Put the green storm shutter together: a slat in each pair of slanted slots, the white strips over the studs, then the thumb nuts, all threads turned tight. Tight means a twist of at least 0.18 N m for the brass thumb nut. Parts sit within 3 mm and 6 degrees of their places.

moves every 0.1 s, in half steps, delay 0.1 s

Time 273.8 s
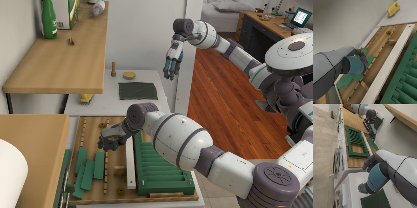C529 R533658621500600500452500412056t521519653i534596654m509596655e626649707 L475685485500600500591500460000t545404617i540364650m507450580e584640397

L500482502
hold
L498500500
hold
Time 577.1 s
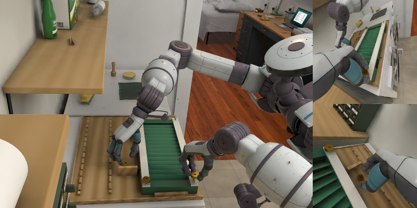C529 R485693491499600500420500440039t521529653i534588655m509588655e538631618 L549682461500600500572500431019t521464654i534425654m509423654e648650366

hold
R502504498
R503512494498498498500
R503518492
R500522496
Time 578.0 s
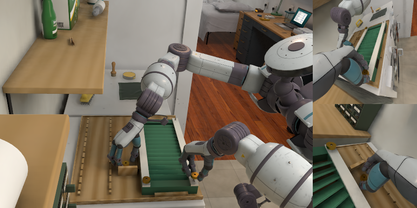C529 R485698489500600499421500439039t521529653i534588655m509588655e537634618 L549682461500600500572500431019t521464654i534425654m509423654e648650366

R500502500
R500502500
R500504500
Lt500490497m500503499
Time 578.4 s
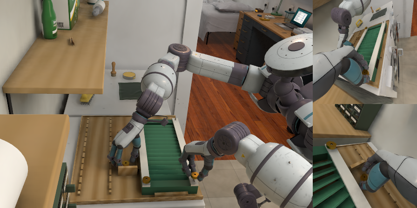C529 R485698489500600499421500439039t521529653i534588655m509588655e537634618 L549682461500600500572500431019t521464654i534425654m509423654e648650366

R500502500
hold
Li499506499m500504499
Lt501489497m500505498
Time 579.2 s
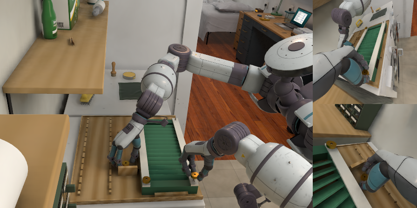C529 R485699489500600499421500439039t521529653i534588655m509588655e537635618 L549682461500600500572500431019t521463653i534425654m509423654e648650366

R500504500
R500504500
Lm500504499
Lt501490498
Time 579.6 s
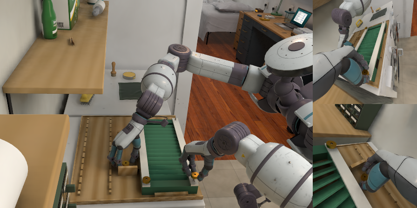C529 R485699489500600499421500439039t521529653i534588655m509588655e537635618 L549682461500600500572500431019t521463653i534425654m509423654e648650366

Rm500500499 Lt501491498i499505499
hold
Rt500499500
Lt501492498i499504498m499503499
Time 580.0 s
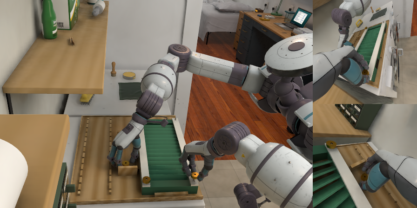C529 R485699489500600499421500439039t521529653i534588655m509588654e537635618 L549682461500600500572500431019t521464653i534425655m509423654e648650366

Rm500500501 Lt501493498
hold
R500500500t500501500i500498499 Lm500503499
Rt500505500i500494500m500496500 Lt501490498i499505499m500504499
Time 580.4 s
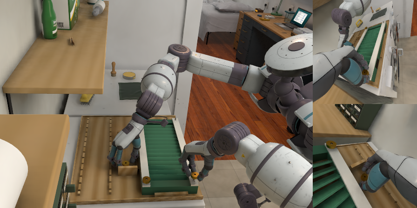C529 R485699489500600499421500439039t521528653i534587655m509588655e537635618 L549682461500600500572500431019t521464653i534425654m508423654e648650366

R500502500t500508500i500491500m500493500 Lt502488497i499506498m500505498
Rt500510500i500491500m500490499
Rt500505500i500496500m500494500 Li499507498
Rt500504500i500497500m500495500
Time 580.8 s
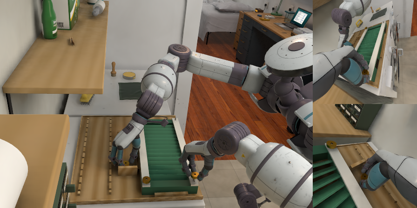C529 R486699490500600499421500439024t521535654i534578655m509580654e537635618 L549682461500600500572500431019t521463653i534425654m509423654e648650366

Rt500502499i500499500m500499500
Rt501511497i499495498m500496498 Lt501490498
Rt502518495i499492498m499493497
R500502500i499493498
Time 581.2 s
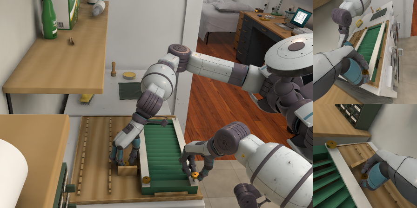C529 R485699489500600500421500439020t522537653i533576654m509578654e537635618 L549682461500600500572500431019t521463653i534425654m509423654e648650366

Rt501517495i499492498m500493497
Rt501516496 Lt501490498i499505499m500504499
Rt501514496 Lt500491498
Ri499493498 Lm500503499
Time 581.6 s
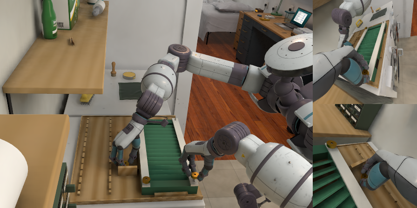C529 R485699490500600499421500439018t522538653i534576654m509577654e537635618 L549682461500600500572500431019t521463653i534425655m509423654e648650366

R500498500t500513497m499494498 Lt500493498i499505498
R500478500t500512497i499494498 Li499504498m500503499
R500450500 Lt501494499
R507424509500498500500t500511497m500495498e509460509 Lt501493499
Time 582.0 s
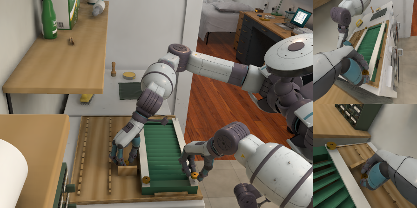C529 R485696489500600499421500439018t521538653i534576654m509577654e537634618 L548682461500600500572500431019t521464653i534425654m509423654e648650366

R517416524500496500500t501510497i499495498e513454526 Lt501491498i499505499
R534440550500494500500e522470553
R551478577502490500500i499495499e528492582
R558498590500488500500t500512497i499494499e535504595 Lt501492498
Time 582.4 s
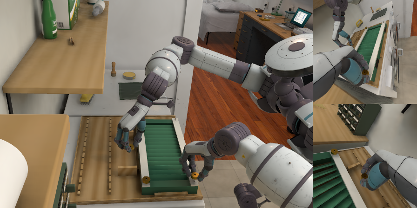C529 R491682497500600500423500436019t522538653i534576654m509577654e540627624 L549682461500600500572500431019t521463653i534425654m509423654e648650366

R559500592500488498500t500513497m500494498e541506598 Lt501493499i499504499
R562502590500490498500i499493498e545510596
R562500588500488498500t501512497i499494498e551512597 Lt501494499
R562500590500488498500t501511497m500495498e555514593 Lm500502499
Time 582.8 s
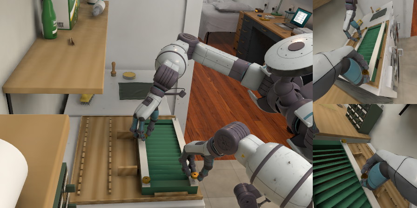C529 R504682517499600499429499430018t521538653i534576655m509578654e549628646 L549682461500600500572500431019t521464654i534425655m509423654e648650366

R562502590502488498500t501510497i499495498e560510590 Lt500495499i499503499
R562500590502488498500t500509497 Lm500501499
R562502590500488498500t500509498 Lt500496499
R562502590500490498500t501510498 Li500503499
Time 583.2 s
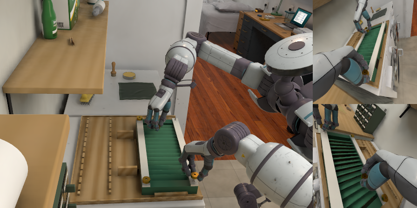C529 R517682536499600500436499424019t521537653i534576654m509577654e562630666 L549682461500600500572500431020t521464654i533424655m509422654e648650366

R562502590502490498500t501513497i499494499m499494498e581516580 Lt501495499e498502500
R562502588502488496500e585518577 Lm500502500
R558500586500488496500t501512497e587520567
R548504570500490498500t501511497i499494498m500495498
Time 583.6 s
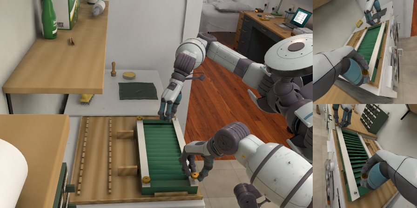C529 R530682555499600500442499419018t521538653i534576655m509577654e580635684 L549682461500600500572500431020t521464654i534425655m509422654e648650366

R534510550502492498500t501510498i499495498
R517510526t501509498m500496498 Lt500496499i499502499
Rt500508498i499496498
Ri499496499
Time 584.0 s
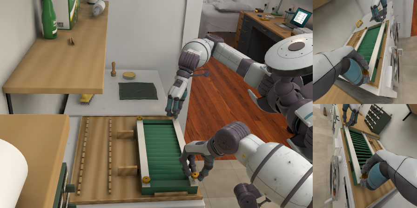C529 R536683565500600500446500416019t521537653i534576654m509577654e592639693 L549682461500600500572500431020t521464654i534424654m509422655e648650366

hold
Rt501510498 Lt500494499
Ri499495498 Li500503500m500502499
hold
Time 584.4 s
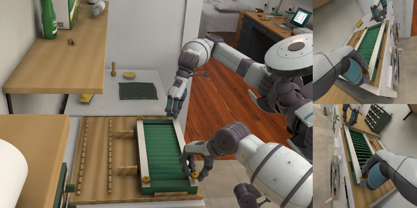C529 R536683565500600501446500416019t521537653i533576655m509577654e592639693 L549682461500600500572500431020t521464654i533424654m509422655e648650366

Li500504499
Rt500509498 Lt500495499
L502502500t500496499i499503499
L502504502t501496499i499502499
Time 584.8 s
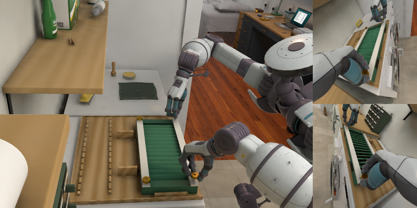C529 R536683564500600501446501416019t521537653i533576654m509577654e592639693 L549682461500600500572500431020t521464654i534425654m509422655e648650366

L502504502
L500504500
L500504500t501494498i500503499
L500504500t500493498m500503499
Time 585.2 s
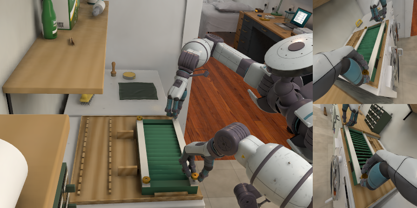C529 R536683564500600501446501416019t521537653i533576654m509577654e592639693 L549683461500600500572500431020t521464654i534424654m509422654e648650366

L498504500i499504499
L498504500t500491498i499505499m500504498
L496506500t501490497i499506498m500505498
hold
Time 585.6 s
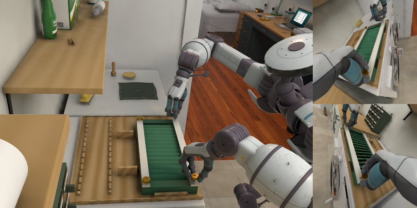C529 R536683564500600501446501416019t521537653i533576654m509577654e592639693 L549684462500600500572500431019t521463653i534425654m509423654e648651366

hold
L502500500t501488497
L504502500t501487497i499507498m500505498
L502504500t501486497m500506498
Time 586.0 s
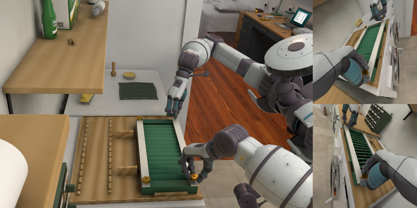C529 R536683564500600501446501416019t521537653i533576654m509577654e592639693 L548685461500600500572500431019t521463653i534425654m509423654e648651366

L500504500t501487497i498507498
L500504500
Lt501488497m500505498
Lt501489497i499507498
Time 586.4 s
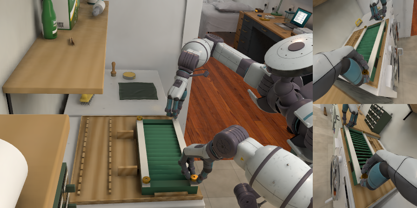C529 R536683564500600501446501416019t521537653i533576654m509577654e592639693 L548686461500600500572500431018t521463653i534425654m509423654e648651366

Lt501490498
Li499506498
Lt501491498
R504502497 Lm500504499
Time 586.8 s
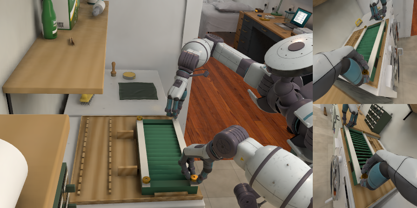C529 R536683564500600501446501416019t521537653i533576654m509577654e592639693 L548686461500600500572500431019t521463653i534425654m509423654e648651366

R509504493
R507502493 Li499505499
Lt501491498
Lt501492498
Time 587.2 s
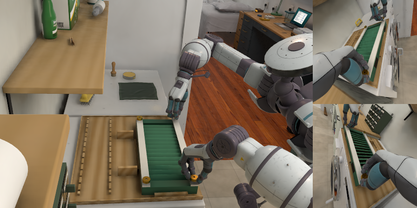C529 R537684563500600501446501416019t521537653i533576654m509577654e592639692 L548686461500600500572500431019t521463653i534424654m509423654e648651366

hold
Lt500493499m500503499
R502502502 Li499505499
R502504502 Lt500494499
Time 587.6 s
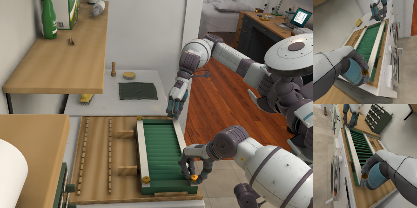C529 R537684563500600501446501416019t521537653i533576654m509577654e591639692 L548686461500600500572500431019t521463653i534425655m509422655e648651366

R502504500 L502500500i499504499
R502504500 Lt501495499i500503499m500502499
R502504500 Lt501496499i500502499
R500504500 Lt501497499m500501499
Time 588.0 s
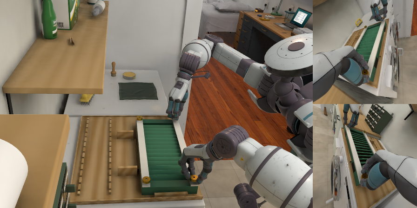C529 R538685564500600501446501416019t521537653i533576654m509577654e592639693 L548686461500600500572500431020t521464654i534424655m509422655e648651366

R498504500
Rt500510497i500496499m500496499 Lt501496499m500503499
R498500500 Lt501494499i499504499m499504499
R498502498 Lt501492498i499505499m499505499
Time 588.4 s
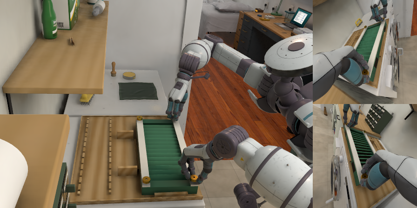C529 R537685564500600501446501416019t521537653i534576654m509578654e592639693 L548686461500600500572500431020t521464653i534424655m509422654e648651366

R500504500
R502504500
R502504500t500511497i499495499m500495498 Lm500504498
Lt501494499i499504499
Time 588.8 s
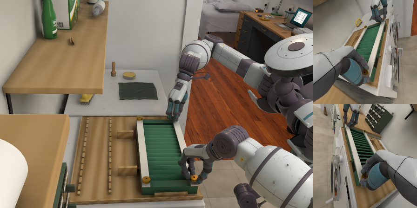C529 R537686563500600501446501416019t521538653i534576654m509578654e592640693 L548686461500600500572500431019t521463653i534425655m509423655e648651366

R500502500 Lm500503499
R500502500
hold
R500502500 Lt501495499i500503499m500503499
Lm500502499
Rt501510498i499496499 Lt501496499
hold
Lm500503499
R500502500500502500500 L500498500500502500500t501495499
R500502498500514500500 L500498500500512500500i499504499
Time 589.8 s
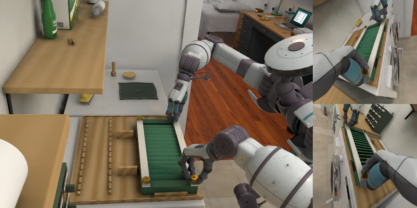C529 R537687564500600500446500416019t521537653i534576654m509577654e592640693 L549686461500600500572500431020t521464653i534424655m509422654e648651366

R500502498500528500500t501509498m500496499 L498498500500526500500t501494499
R500500498500544500500 L498498500500544500500m500503499
R500500498500560500500i499497499 L498498500500560498500t500494499
R500502498500570500500t501508498e468482478 L498500500500566498500
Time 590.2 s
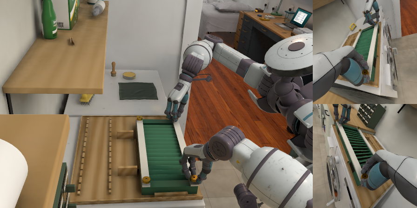C529 R537687563501600500430501428019t521537653i534576654m509578654e591639692 L548686461500600500557500418019t522464654i534424655m509423654e646652366

R500502498500572500500 L498500498500566498500t499495498m500502499e446506512
R502500498502570502500t502508498i500497499 L498500498500554500500t499495499i499503499m500501500
R502502498502570502500e438468448 L498500500500538500500t499496499
R502502498502572500500 L500500500500520498500t499495499
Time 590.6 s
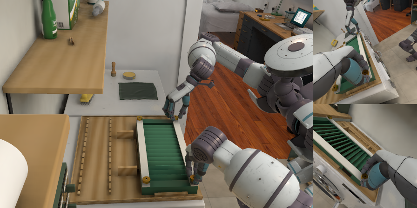C529 R537687563501600499404500473019t520537653i533576654m509578654e583635686 L548686461499600500515500401020t522464653i534424655m509423654e636653369

R502502496502572498500 Lt499494499m500502499
R500502496502570498500e428470427
R502502496502568500500t502508498i499495499m499494498 L498500500498500500500t499495499
R502502496502556500500t502509498e452460434
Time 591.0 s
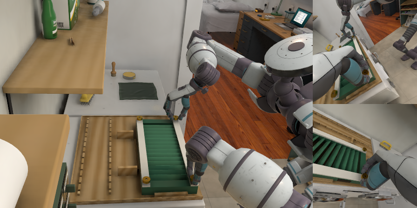C529 R537687563501600499403501525019t521538653i534576654m509578655e569629673 L548686461500600501506501400020t522464654i533424655m509423654e633654369

R500502496502540498500e472452452 Li500503499m500501500
R502502498502522500500
R502502498502508500500
hold
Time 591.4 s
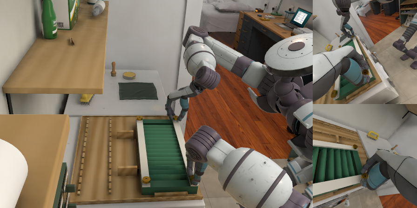C529 R537687563500600499416500554019t521539653i534577655m508579655e562622663 L548686461500600500506500400020t522464654i534424655m509423654e633654369

Lt499496499
Rt501506499i499496499m500495498 L500500498502500500500t499497499i500502499m500500499
R502504498504500502500t500502499i500498499m500498499 L500502498506500501500t500499500i500501500m500501500
R502504496505498507500t500499500i500501500m500501500 L500502498508498501500t500501500i500499500m500499500
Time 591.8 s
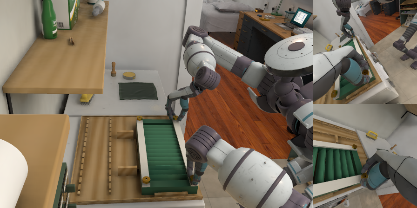C529 R537687563500600499416500554019t521538653i534577655m508579655e562622663 L548686461500600500506500400020t522464654i534424655m509423654e633654369

R502504496 L500502498506498501500
R502504498502496502500t500499500i500501500m500501500 L500502498502496500500t500501500i500499500m500499500
R502500500500484500500t500499500i500501500 L500500500500486500500t500501500i500499500m500499500
R502498500500468500500t500497500i500503500m500502500e528502536 L500498500500472500500t500503500i500497500m500497500
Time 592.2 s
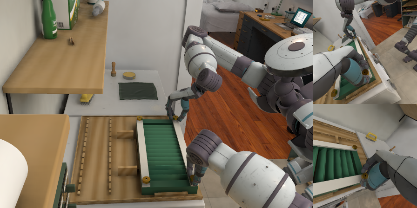C529 R538687563496600502415496553022t521537653i534578655m508581655e561622661 L548686461500600504508504400022t522465654i534423655m509422654e635654369

R502496502500446500500t500497500i500504500m500504500 L502496502500452500500t500504500i500493500m500495500
R500496502500428500500i500503500 L504496502500434502500t500502500
R498496504498418500500e587538595 L504496502500426502500i500497500
R499498506498416500500t501499500i500502500m500499500 L502496502500424502500
